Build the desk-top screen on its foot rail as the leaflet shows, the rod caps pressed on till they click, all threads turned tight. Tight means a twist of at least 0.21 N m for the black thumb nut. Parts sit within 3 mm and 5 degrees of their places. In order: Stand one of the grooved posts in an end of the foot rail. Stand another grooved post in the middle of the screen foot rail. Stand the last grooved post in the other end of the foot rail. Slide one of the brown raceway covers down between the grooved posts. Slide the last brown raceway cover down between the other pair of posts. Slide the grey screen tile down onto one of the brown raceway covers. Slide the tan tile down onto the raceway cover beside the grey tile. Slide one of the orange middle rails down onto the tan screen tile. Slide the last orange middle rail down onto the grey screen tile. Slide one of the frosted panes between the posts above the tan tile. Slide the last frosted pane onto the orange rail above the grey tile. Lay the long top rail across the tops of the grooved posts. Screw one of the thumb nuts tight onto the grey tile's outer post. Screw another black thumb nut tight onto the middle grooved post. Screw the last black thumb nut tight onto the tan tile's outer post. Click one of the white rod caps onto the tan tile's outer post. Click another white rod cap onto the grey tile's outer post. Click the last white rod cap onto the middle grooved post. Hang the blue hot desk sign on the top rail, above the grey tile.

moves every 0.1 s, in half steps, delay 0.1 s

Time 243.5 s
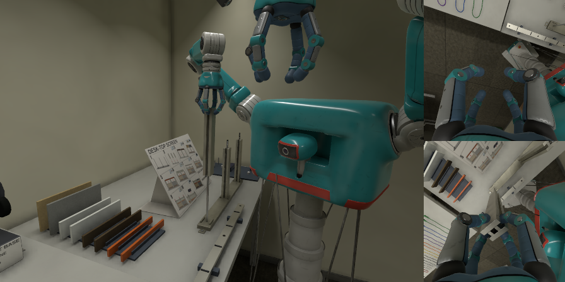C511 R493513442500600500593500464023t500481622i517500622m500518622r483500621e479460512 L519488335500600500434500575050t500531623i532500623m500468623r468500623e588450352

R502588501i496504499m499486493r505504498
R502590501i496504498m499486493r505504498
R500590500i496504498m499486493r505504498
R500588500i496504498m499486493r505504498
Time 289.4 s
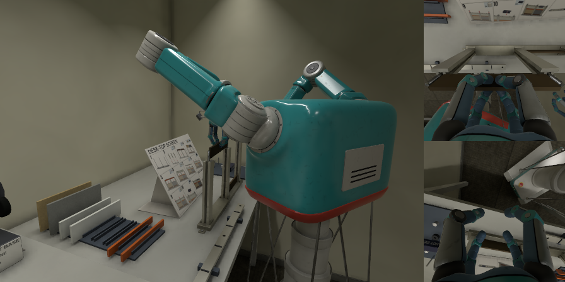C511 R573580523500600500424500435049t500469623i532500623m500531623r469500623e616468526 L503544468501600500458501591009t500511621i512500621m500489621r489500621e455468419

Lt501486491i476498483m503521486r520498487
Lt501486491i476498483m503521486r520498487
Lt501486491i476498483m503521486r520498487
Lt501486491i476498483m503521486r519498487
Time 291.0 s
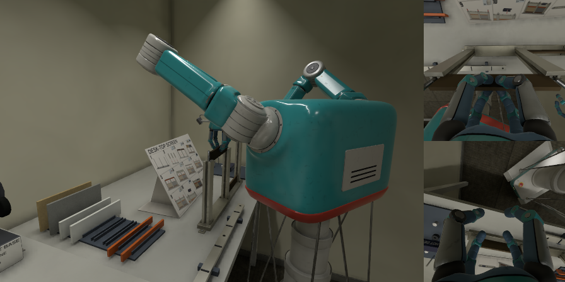C511 R573580523500600500424500435049t500469623i532500623m500531623r469500623e616468526 L503548468501600500459501591009t500511621i512500621m500489621r489500621e454470420

L501500498t501486491i476498482m503521486r519498488
L501516498t501486491i476498482m503521486r519497488e501500505
L501536498t501486491i476498482m503521485r519497488
L501556498t501486491i476498482m503521485r519497488
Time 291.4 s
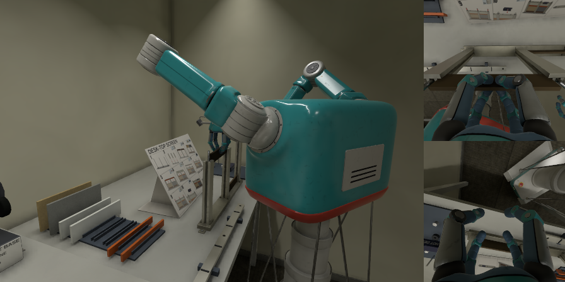C511 R573580523500600500424500435049t500469623i532500623m500531623r469500623e616468526 L503551468501600500459501591009t500511621i512500621m500489621r489500621e455470421

L501574498t501486491i476498482m503521485r519497488
L501584498t501486491i476498482m503521486r519497488
L501590498t501486491i476498482m503521486r519497488
L502592497t501486491i476498482m503521486r519497488e501550542
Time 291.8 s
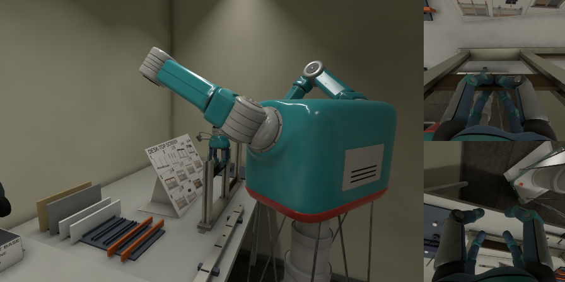C511 R573580524500600500424500435049t500469623i532500623m500531623r469500623e616468526 L503568468501600499459501591009t500511621i512500621m500489621r489500621e454477428

L502592497t501486491i476498482m503521485r519497488e503552541
L503592499t501486491i476498482m503521485r519497488e504558540
L503590499t501486491i476497483m503521485r518497488e503564534
L502574497t501486491i476497482m503521485r518497488e504554528
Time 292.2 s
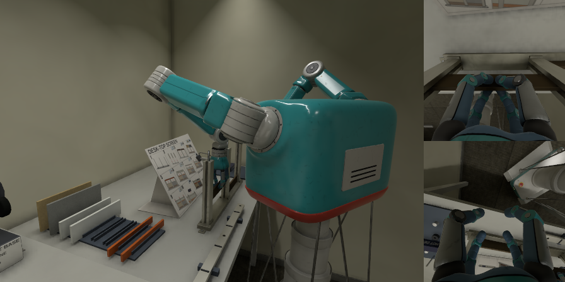C511 R573581524500600500424500435049t500469623i532500623m500531623r469500623e616468526 L503589469501600499458501591009t500511621i512500621m500489621r489500621e455490437

L502556497t501486491i476497483m503521485r518497488
L504540498t501486491i476497483m503521486r518497488
L504528498t501486491i476497483m503521486r518497488
L504512498i476497483m503521486r518497489
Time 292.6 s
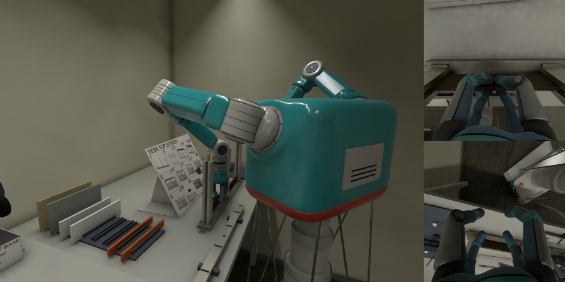C511 R573580523500600500424500435049t500469623i532500623m500531623r469500623e615468526 L503602468501600499458501591009t500511621i512500621m500489621r489500621e455500442

Li476497483m503521486r518497489
Li476497483m503521486r518497489
Li476497483m503521486r518497489
Li476497483m503521486r518497489
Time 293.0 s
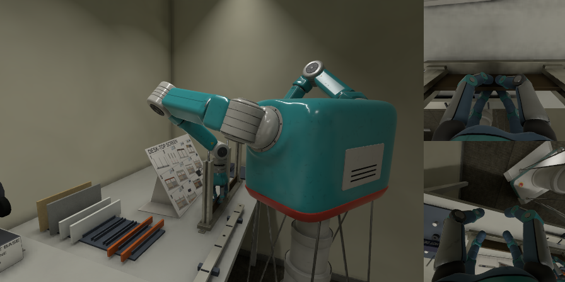C511 R573580523500600500424500435049t500469623i532500623m500531623r469500623e616468526 L503603468501600500459501591009t500511621i512500621m500489621r489500621e455501442

L504500498t501486492i476497483m503521486r518497489
L504504498t501486492i476497483m503521486r518497489
L504504498t501486491i476497483m503521485r518497489
L504504498t501486491i476497483m503521485r518497489
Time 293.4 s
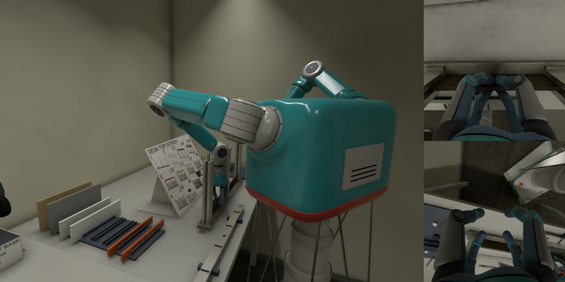C511 R573580524500600500424500435049t500469623i532500623m500531623r469500623e616468526 L503604468501600500458501591009t500511621i512500621m500489621r489500621e455502443

L504504498t501486491i476497483m503521485r518497489
L501496498t501486491i476497483m503521486r518497489
Lt501486491i476497483m504521486r518497489
Lt501486492i476497483m504521487r518497489
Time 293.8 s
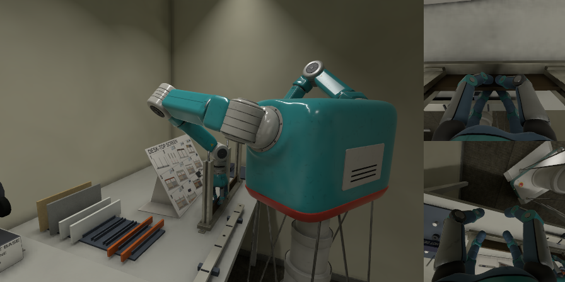C511 R573580524500600500424500435049t500469623i532500623m500531623r469500623e616468526 L503604468501600500458501591009t500511621i512500621m500489621r489500621e455503443

Lt501486491i476497482m504521486r518497489
Lt501486492i475497482m504521486r518497489
Lt501486492i475497482m504521486r518497489
L504498498t501489494i480498487m502516490r514498492
Lt500496498i493499496m501506497r505499498
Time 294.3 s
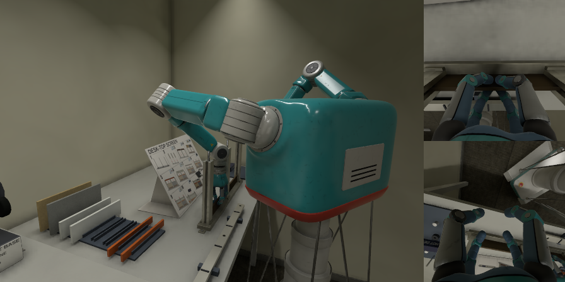C511 R573580523500600500424500435049t500469623i532500623m500531623r469500623e616468526 L503604468501600500458501591009t500511621i512500621m500489621r489500621e455503443

Lt500501500i501500500m500499500r499500500
Lt500502500i502500500m500498500r498500500
Lt500503500i503500500m500497500r497500500
Lt500503500i503500500m500496500r496500500
Li503500500
Lt500502499
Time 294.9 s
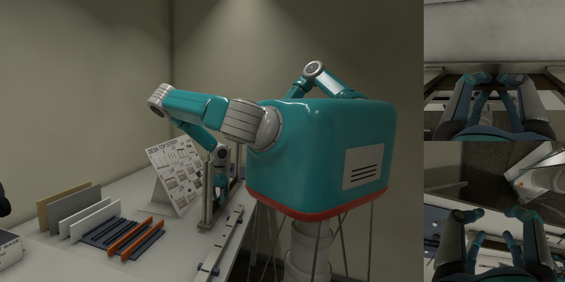C511 R573580524500600500424500435049t500469623i532500623m500531623r469500623e616468526 L503604468501600500458501591016t500516622i515500622m500486621r486500621e455503443

Lm500499500r499500500
hold
hold
Lt500499500
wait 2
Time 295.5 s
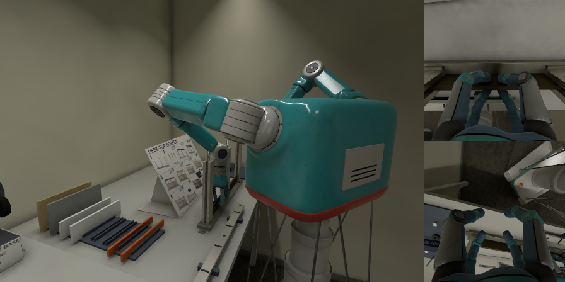C511 R573580523500600500424500435049t500469623i532500623m500531623r469500623e616468526 L503605468501600500459501591020t500517621i517500622m500484621r484500621e455503443

Lt500506501i505500501m500494501r494500501
Lt500508502i506500501m500493502r493500502
Lt500508502i506500501m500493502r493500502
Lt500503501
Lr497500500
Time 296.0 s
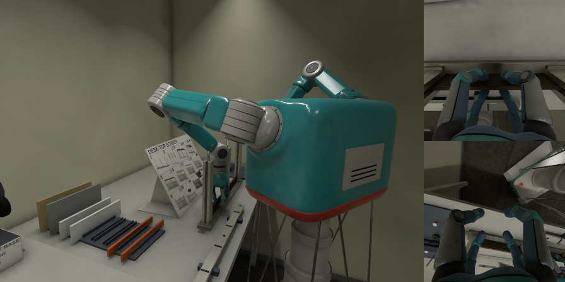C511 R573580523500600500424500435049t500469623i532500623m500531623r469500623e616468526 L503604468501600500459501591035t500525623i523500623m500477623r477500623e455503443

Li501500500
Li501500500m500499500r499500500
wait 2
L501472498t500502500i503500500m500497500r498500500
L497446498
L478430494r498500500
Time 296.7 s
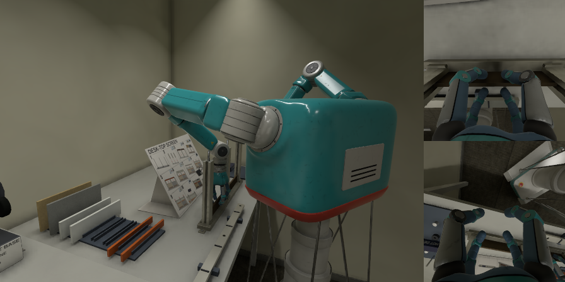C511 R573580524500600500424500435049t500469623i532500623m500531623r469500623e616468526 L503601468501600500459501591038t500526623i526500623m500475623r475500623e455501442

L458422489
L439420485502500501500e473438428
L429422483501500503500
L424424483
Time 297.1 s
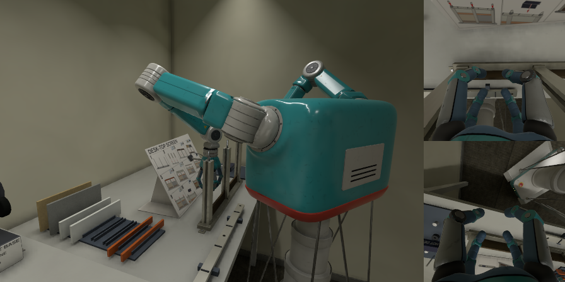C511 R573580523500600500424500435049t500469623i532500623m500531623r469500623e616468526 L493584466500600501458500591040t500527623i527500623m500473623r473500623e450489430

L424424483501500503500
L424424483
L425424481501502503500
L425424481500502504500
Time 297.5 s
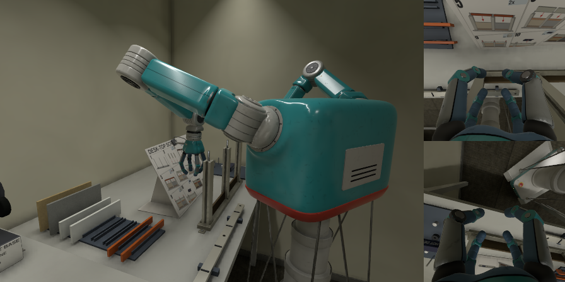C511 R573580523500600500424500435049t500469623i532500623m500531623r469500623e615468526 L474566462499600501459498591040t500527623i527500623m500473623r473500623e444479404

L424424483500500504500
L424424483501500503500
L421428481501500503500e503492439
L414440480501500503500e504496449
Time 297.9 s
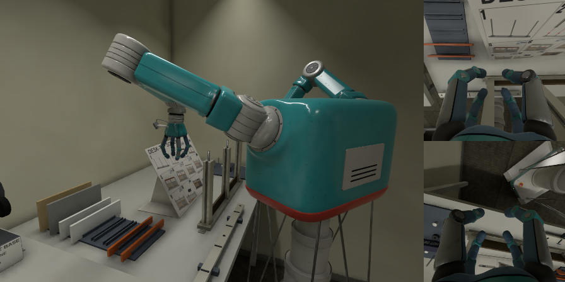C511 R573580523500600500424500435049t500469623i532500623m500531623r469500623e615468526 L459551458497600502459497591040t500527623i527500623m500473623r473500623e443478392

L408454478500500504500
L402474477500500504500
L398494477501500505500
L398514477
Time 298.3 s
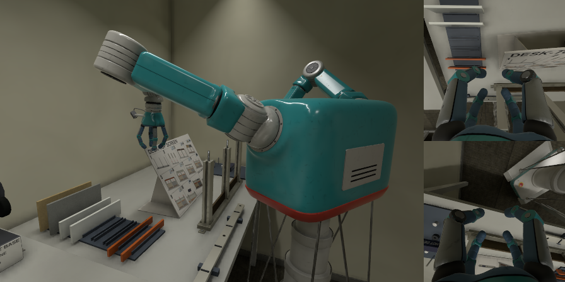C511 R573580523500600500424500435049t500469623i532500623m500531623r469500623e616468526 L438544454495600502459496591040t500527623i527500623m500473623r473500623e444478382

L400528476501500503500
L405540476502502504500
L408548478501502505500e493514508
L411552478
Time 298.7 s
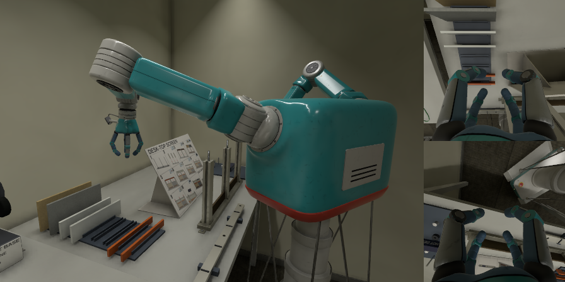C511 R573580523500600500424500435049t500469623i532500623m500531623r469500623e616468526 L416551449493600504460494591040t500527623i527500623m500473623r473500623e442483379

L412552480502500504500
L411552478502500504500
L413550479502500504500
L419548480
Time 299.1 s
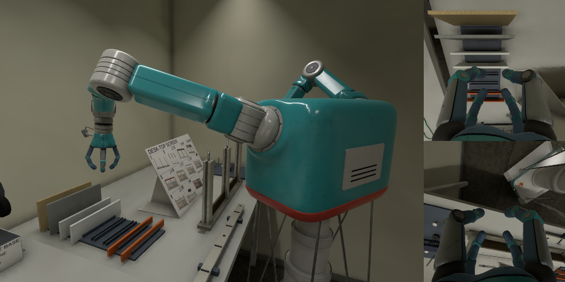C511 R573580523500600500424500435049t500469623i532500623m500531623r469500623e616468526 L395563444490599504460492591040t500527623i527500623m500473623r473500623e440488384

L427542482502500504500
L441532486
L456524488501500503500
L467516492
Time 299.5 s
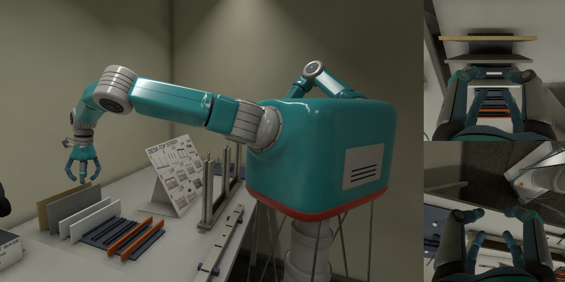C511 R573580523500600500424500435049t500469623i532500623m500531623r469500623e616468526 L380572441489599505460491591040t500527623i527500623m500473623r473500623e437496391

L476512493501500503500
L489506496
hold
hold
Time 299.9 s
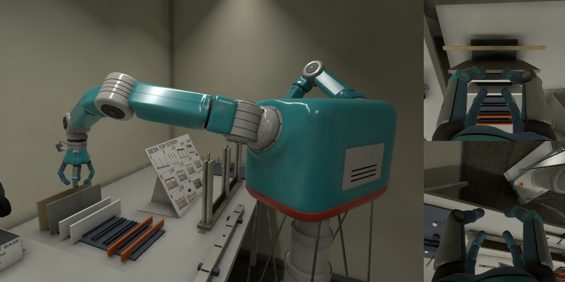C511 R573580523500600500424500435049t500469623i532500623m500531623r469500623e616468526 L376575440488599506461490591040t500527623i527500623m500473623r473500623e437500394

hold
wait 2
L498516499
L497534501499500502500
L496542502
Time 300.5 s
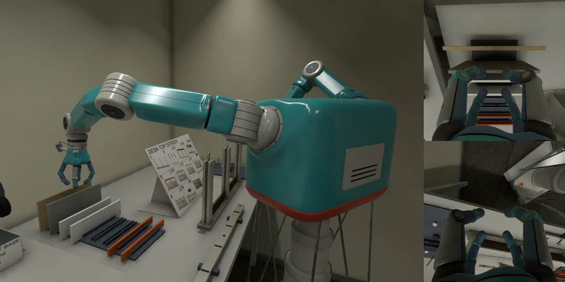C511 R573580523500600500424500435049t500469623i532500623m500531623r469500623e615468526 L376576440487599506461490591040t500527623i527500623m500473623r473500623e436500394

L496538502
L497530501
L498522499
L498516499
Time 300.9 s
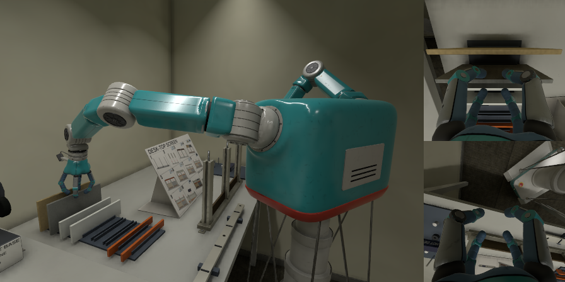C511 R573580523500600500424500435049t500469623i532500623m500531623r469500623e615468526 L375585440487599505461490591040t500527623i527500623m500473623r473500623e436506397

L498512499
hold
hold
hold
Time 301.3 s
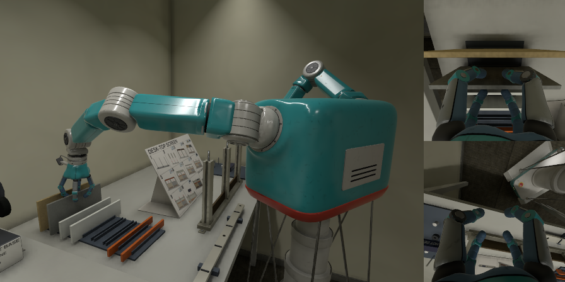C511 R573580523500600500424500435049t500469623i532500623m500531623r469500623e615468526 L374588440487599505461490591040t500527623i527500623m500473623r473500623e436508398

Lt500491500i492500500m500509500r508500500
Lt500488500i488500500m500513500r512500500
Lt500489500i488500500r512500500
Li495500500m500507500r506500500
Lt500499499m500503499r502500499
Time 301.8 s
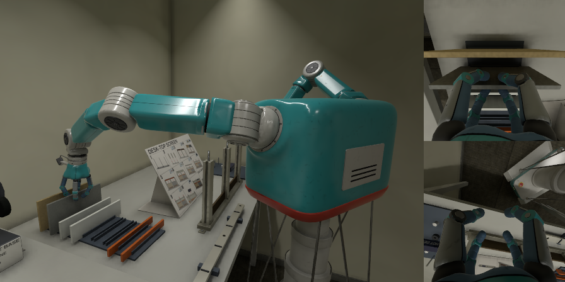C511 R573580523500600500424500435049t500469623i532500623m500531623r469500623e615468526 L374588440487599505461490591020t500516623i518500623m500483624r482500624e436508398

Lt500494497i492500496m500509496r508500496
Lt500499500i497500500m500501500r502500500
Lt500497499i495500498m500506498r505500498
Lt500492496i489500494m500513493r512500494
Lt500487493i483500490m500519489r518500490
Lt500490495i487500493m500515492r513500493
